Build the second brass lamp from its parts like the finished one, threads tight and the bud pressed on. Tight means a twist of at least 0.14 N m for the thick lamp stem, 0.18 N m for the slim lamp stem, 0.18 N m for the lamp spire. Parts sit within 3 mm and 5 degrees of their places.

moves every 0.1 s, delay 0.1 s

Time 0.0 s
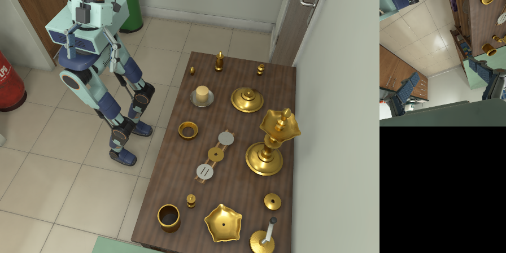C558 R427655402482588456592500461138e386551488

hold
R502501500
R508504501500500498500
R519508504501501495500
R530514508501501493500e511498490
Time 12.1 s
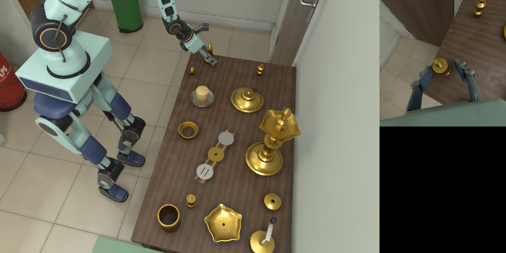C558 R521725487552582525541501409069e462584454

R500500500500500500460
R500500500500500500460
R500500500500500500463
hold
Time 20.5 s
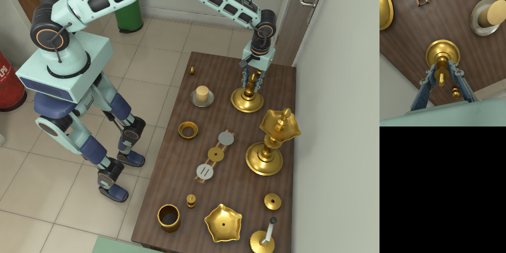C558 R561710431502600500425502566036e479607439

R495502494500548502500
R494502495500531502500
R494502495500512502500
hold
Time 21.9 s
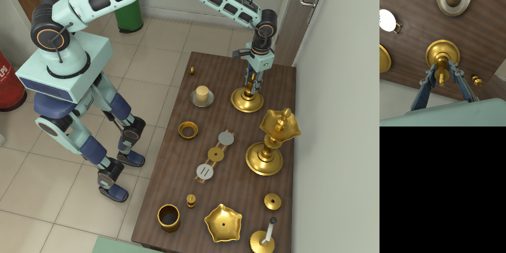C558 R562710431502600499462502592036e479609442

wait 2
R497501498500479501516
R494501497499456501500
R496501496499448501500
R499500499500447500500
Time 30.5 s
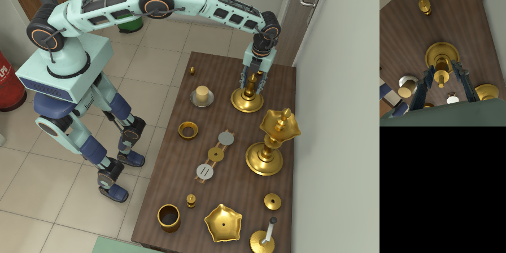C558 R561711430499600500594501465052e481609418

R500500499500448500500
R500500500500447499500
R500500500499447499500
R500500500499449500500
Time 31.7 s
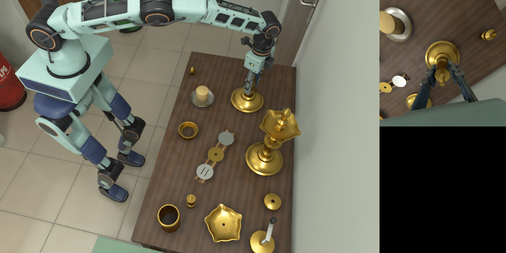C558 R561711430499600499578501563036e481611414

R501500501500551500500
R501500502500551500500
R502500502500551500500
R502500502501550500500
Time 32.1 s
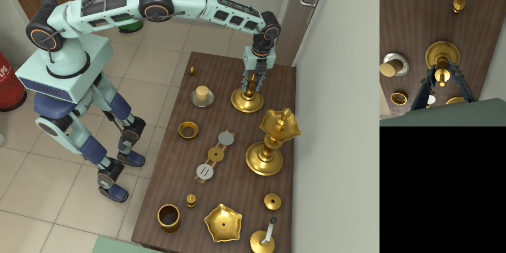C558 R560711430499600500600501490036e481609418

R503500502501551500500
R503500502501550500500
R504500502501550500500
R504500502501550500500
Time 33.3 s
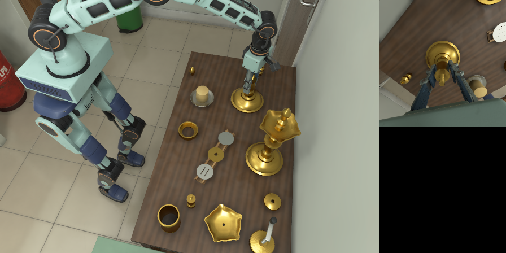C558 R560711431500600500432500427036e480606430

R503501498500551499500
R503501497500551499500
R502501497500551499500
R502501497499550499500
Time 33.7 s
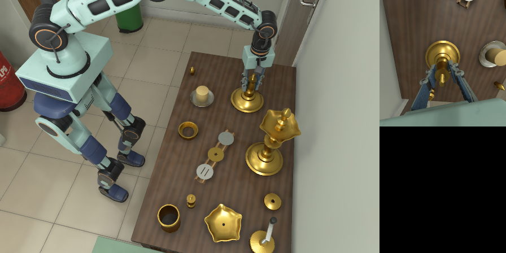C558 R561711431500600500400500506036e480607436

R501502497499550500500
R500502497500550500500
R500502497500550500500
R499502498500547500500
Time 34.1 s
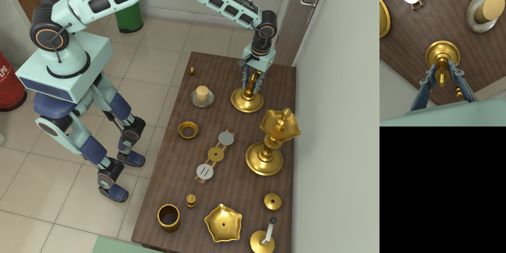C558 R561711431500600500426501567036e480609439

R499502498499530500500
hold
hold
hold
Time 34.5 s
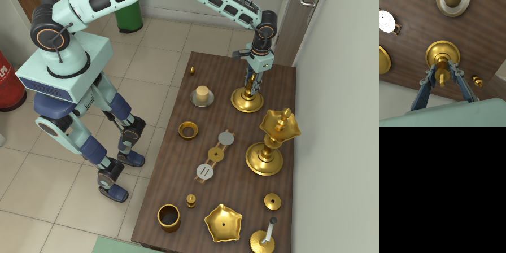C558 R561711431501600499463501593036e480610441

R499502499499477500516
R499501499499454500500
R499501498499447500500
R500500500499445500500
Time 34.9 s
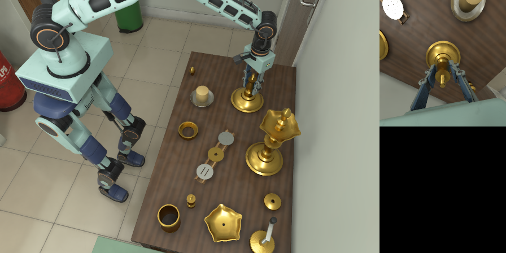C558 R561711430501600499427501568051e480608439

R500500500500446500500
R500499500500446500500
R500499499500447500500
R500500500500447500500
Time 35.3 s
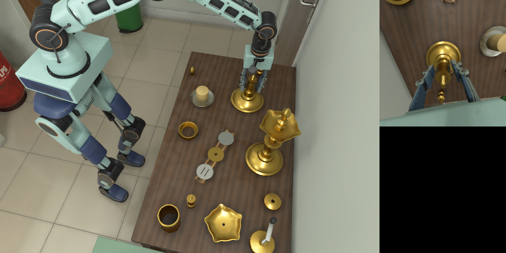C558 R561711430501600500400501492052e480607433

R500500501500446500500
R500500500500446499500
R500500500500446499500
R500500499499446500500
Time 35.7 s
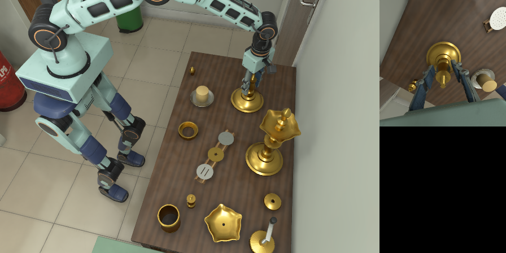C558 R561711430501600501439501421052e480606428

R501499500499447500500
R501500500500447500500
R500500499500446500500
R499500500500447500500
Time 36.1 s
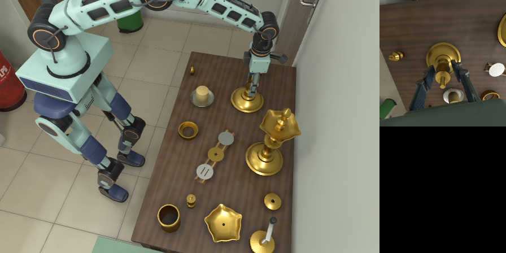C558 R561711430500600501517501401052e480607423

R500500501500447500500
R500500500499447499500
R500500499499447499500
R500499499500447500500
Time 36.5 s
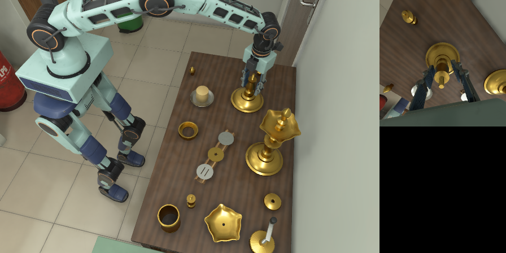C558 R561711430499600501577501437052e481608420

R500500500500447500500
R500501500499447500500
R500500500499446500500
R500500500500446500500
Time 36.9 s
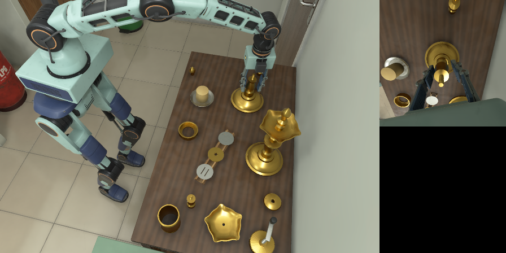C558 R561711430499600500599501513052e481610416

R500500499500446499500
R500500500500449499500
R500500500500457500500
R500500500500468500477
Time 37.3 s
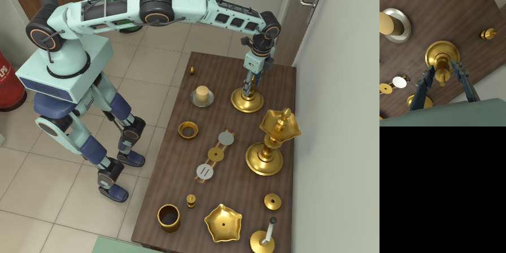C558 R561711430499600499559501581052e481611412

R501500500
R501500501500503500500
R500501501500525500500
R500501500500542500500
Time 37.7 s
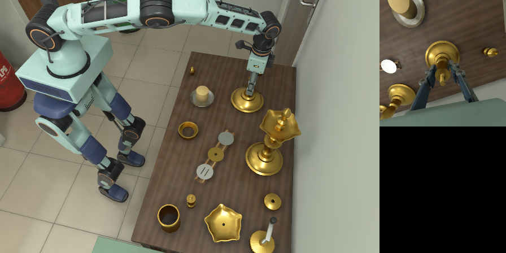C558 R561711430499600499542501591036e481612412

R500501501500549500500
R501501501500551500492
R501501502501550500500
R501501502501551500500
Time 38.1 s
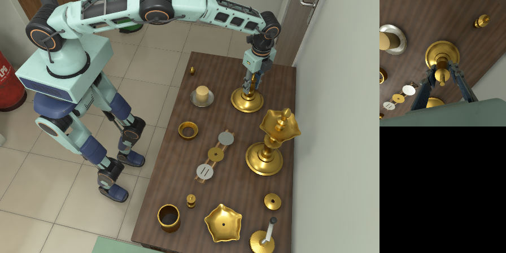C558 R561711430499600499588501548035e481610415

R502501503501551500500
R503501503501551500500
R503501503501550500500
R504501503501550500500
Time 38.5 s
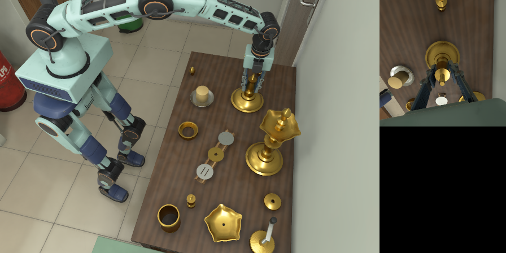C558 R560711430499600500596501472035e481608418

R504501503501551500500
R505501503501551500500
R505501502501551500500
R506501502501550500500
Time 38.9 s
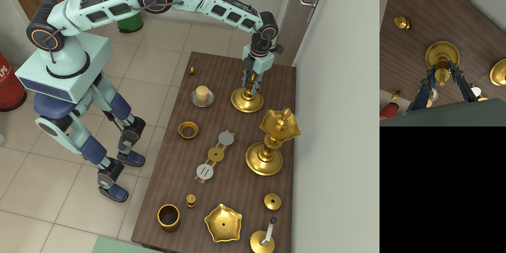C558 R560711430500600500549500413035e480607422

R506501501502551500500
R506501501501550499500
R506501500501551499500
R506501500501551499500
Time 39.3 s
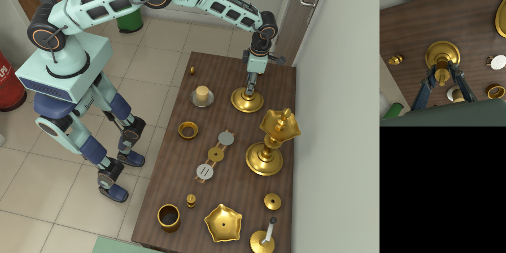C558 R560711431500600500475500403035e480606427

R506501499501550499500
R505502499500551499500
R505502498500551499500
R504502498500551499500
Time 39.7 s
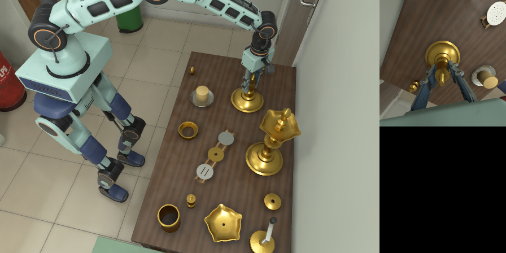C558 R560711431500600500409500458035e480607433

R504502498500550499500
R503502498500551499500
R502502497500551499500
R501502498500554500500
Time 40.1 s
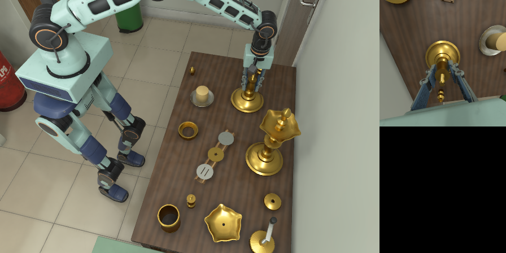C558 R561711431501600500405501531037e479607437

R501502499500553502500
R501502499500549501500
R501502499499532499500
hold
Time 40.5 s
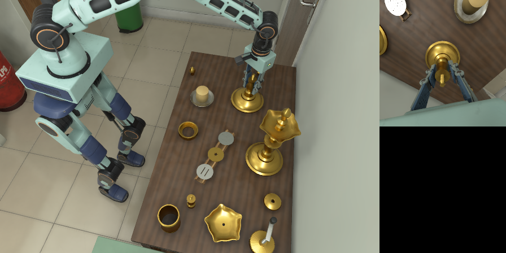C558 R561711431500600500444500583036e480610440

R500501499500504500500
hold
R500501499500502500531
hold
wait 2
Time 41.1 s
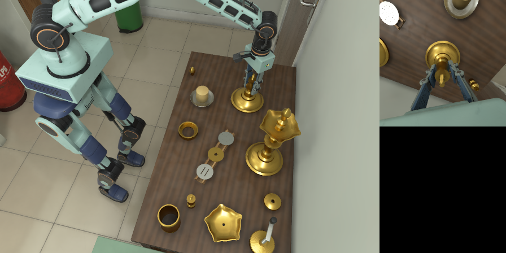C558 R561711431500600499452501588036e480610441

hold
hold
R500499501500501500500
hold
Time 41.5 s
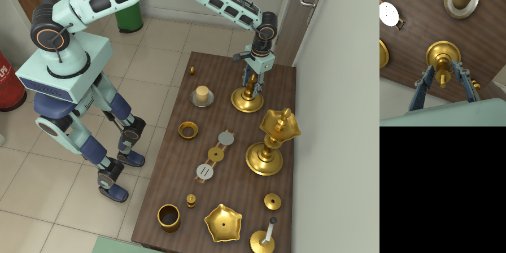C558 R561712430500600499453501588061e480610441

R500500501
hold
hold
R500496500
R500492499
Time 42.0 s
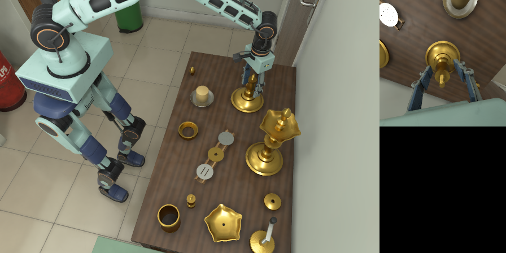C558 R561712431500600499453501588067e480610441

R499487498500499500500
R496483497500498499517
R491481493499495498500
R485483487498491498500
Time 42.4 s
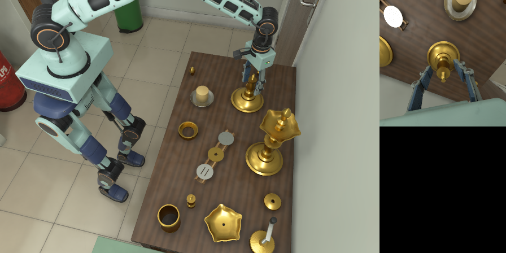C558 R561706430501600499452501588068e478606441

R478488480498487497500
R471494475497483496500
R464499469495479495500
R461502466494477495500
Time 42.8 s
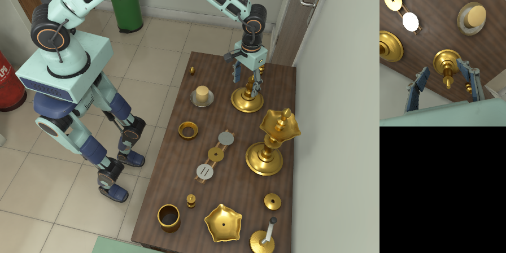C558 R552701421507600497436507577084e471591440

R461504464494476496500
R463506462494476496500
R468506459493476496500
R475506458492477497500
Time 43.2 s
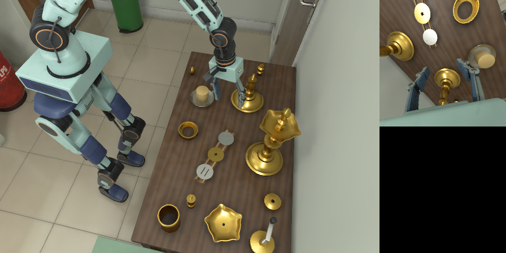C558 R535703405517598492414519548084e460576431

R483507454491477497500
R491507452491477497500
R496507448491477497500
R500508447490478497500
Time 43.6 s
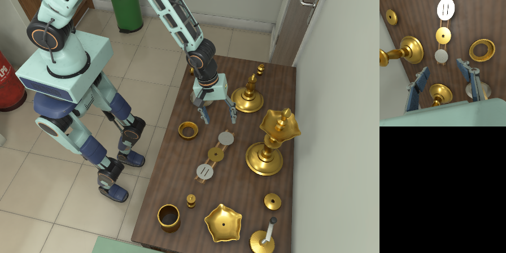C558 R527706382528595488404529507084e456573411

R504508447489478497500
R506507447489477497500
R511506450489478497500
R518506452488478497500
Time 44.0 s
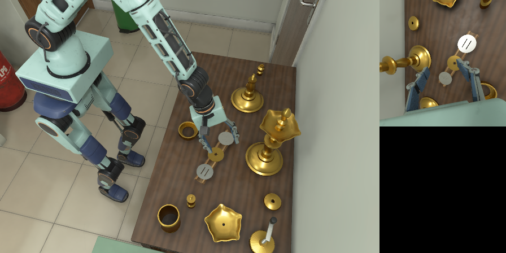C558 R529709362536592484409531474084e454576396

R526506459487479498500
R532506462486479498500
R538505464486479498500
R541505466486480498500
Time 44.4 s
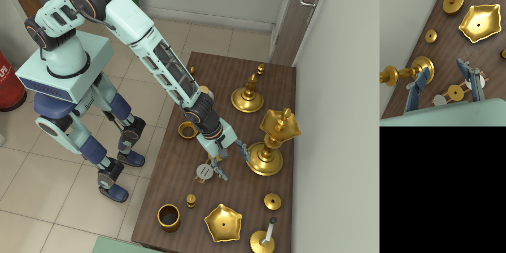C558 R542713341545587481427524436084e456590379

R542504468485481498500
R541504471485482498500
R535503475487485499500
R527503480490488499500
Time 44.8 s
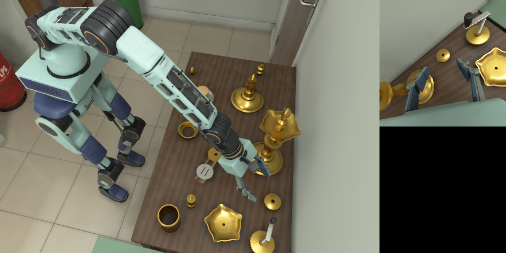C558 R559714329553582478447511416084e459602373

R520502487493491499500
R512502492495495499500
R506500497497498499500
hold
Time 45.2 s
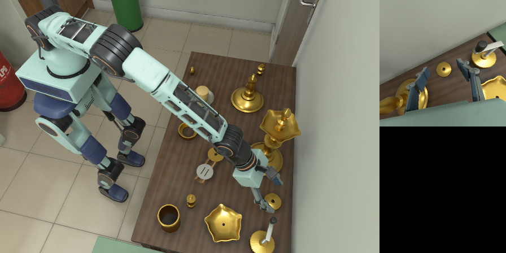C558 R568716322556579476460501408084e461612369

R501500500
hold
hold
R501505501
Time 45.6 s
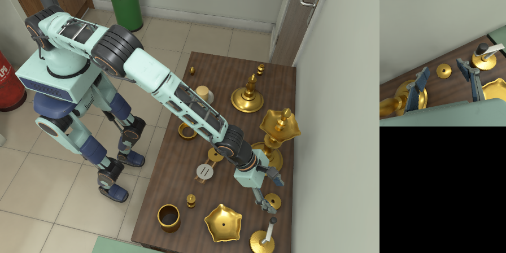C558 R568715322557579476460501408084e462612369

R502511501
R503518501
R504522501
R503522501
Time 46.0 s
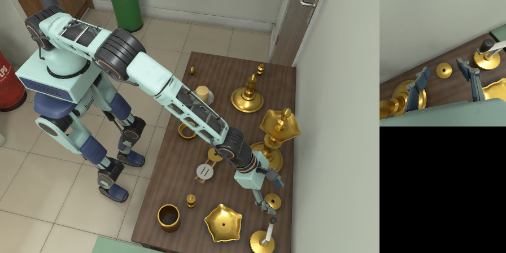C558 R569721322557579476460501408084e464618369

R503519500
R502512500
R500507500
hold
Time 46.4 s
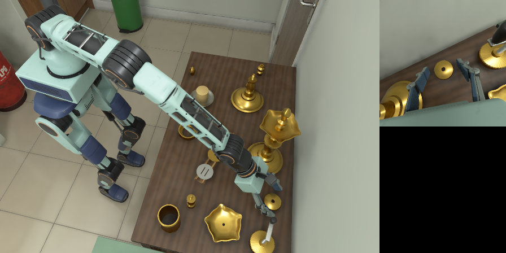C558 R570728323557579476460501408084e465623369

hold
hold
R500500500500500500460
R500500500500500500460
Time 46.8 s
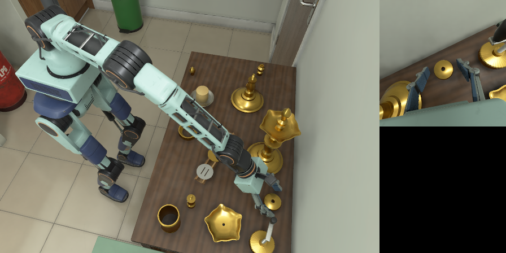C558 R570729323557579476460501408084e465623369

R500500500500500500460
R500500500500500500460
R500500500500500500460
R500500500500500500490
